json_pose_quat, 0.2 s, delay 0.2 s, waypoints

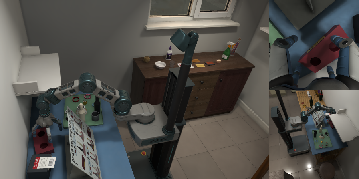R 708 -58 72, 4 -1 -100, 98 17 4, 141, tips 0 -80 158, 80 0 157, 0 80 157, -80 0 157. Base. Camera 542 1027 1211, -28 -75 -60, -95 29 8
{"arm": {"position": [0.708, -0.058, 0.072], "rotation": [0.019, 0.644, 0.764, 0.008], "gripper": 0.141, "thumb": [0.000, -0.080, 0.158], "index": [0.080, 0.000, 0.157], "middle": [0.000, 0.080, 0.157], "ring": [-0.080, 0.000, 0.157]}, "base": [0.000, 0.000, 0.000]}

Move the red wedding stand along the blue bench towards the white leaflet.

{"arm": {"position": [0.723, -0.048, 0.068], "rotation": [0.021, 0.644, 0.764, 0.007], "gripper": 0.106, "thumb": [0.000, -0.061, 0.158], "index": [0.056, 0.000, 0.158], "middle": [0.000, 0.056, 0.158], "ring": [-0.056, 0.000, 0.158]}}
